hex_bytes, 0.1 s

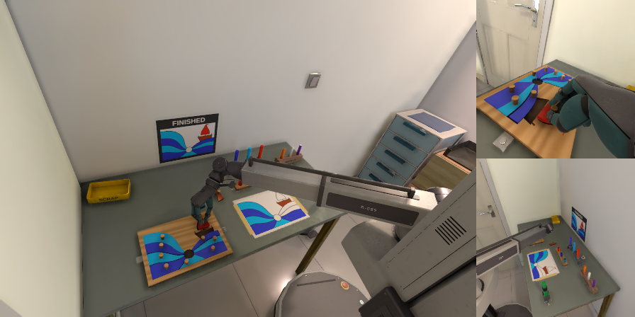R -32 806 586, 13 90 -42, -80 -16 -58, 7, tips 16 38 121, 23 62 122, 6 58 123, -8 29 71, -17 30 63. Base. Camera 851, 9 62 78, 99 -14 0

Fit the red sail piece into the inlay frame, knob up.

7EE80980A80C83C810FFF800800800800800800800800800800800800800800800800800800
